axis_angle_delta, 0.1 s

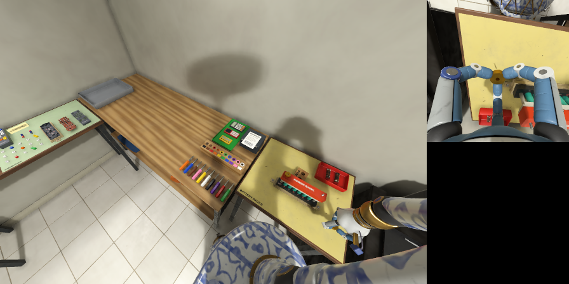R 369 -134 843, 1 0 -100, 38 92 0, 20, tips 0 -19 132, 16 9 132, -16 9 132. Base. Camera 2 196 1505, 51 38 -77, 59 -81 0

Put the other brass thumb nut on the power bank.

position: 0.2 0.1 4.3; rotation: -0.01 0.02 1.00 25.5; gripper: 0.5; thumb: 0.0 0.5 -0.3; index: -0.9 -0.5 -0.5; middle: 0.9 -0.4 -0.5
base: 0.0 0.0 0.0
